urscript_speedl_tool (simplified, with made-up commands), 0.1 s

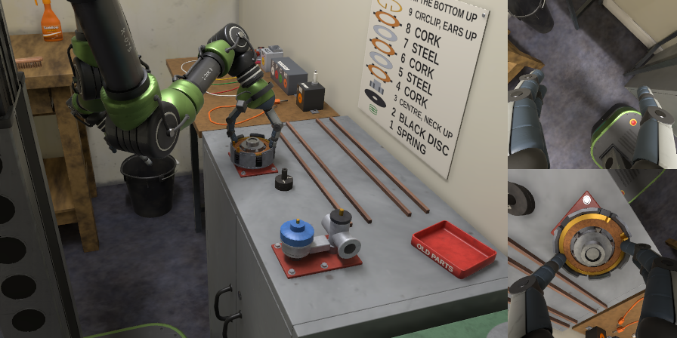R 10 536 1068, -2 100 1, -93 -2 36, 87, tips 0 -47 146, 12 47 146, -12 66 146. L -384 762 1395, 22 88 42, 83 5 -56, 126, tips 0 75 145, 12 -74 147, -12 -74 147. Base. Camera 1500, 1 50 86, 100 -2 0

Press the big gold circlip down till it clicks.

right: speedl(in_tool([-0.002, -0.002, -0.006, 0.00, 0.00, 0.00]), a=5)
right: rq_move(112)
right: set_thumb([0.000, 0.009, -0.011])
right: set_index([0.000, -0.010, 0.003])
right: set_middle([0.000, 0.000, 0.000])
left: speedl(in_tool([0.000, 0.000, 0.000, 0.00, 0.00, 0.00]), a=5)
left: rq_move(0)
left: set_thumb([0.000, 0.000, 0.000])
left: set_index([0.000, 0.000, 0.000])
left: set_middle([0.000, 0.000, 0.000])
set_base([0.000, 0.000, 0.00])
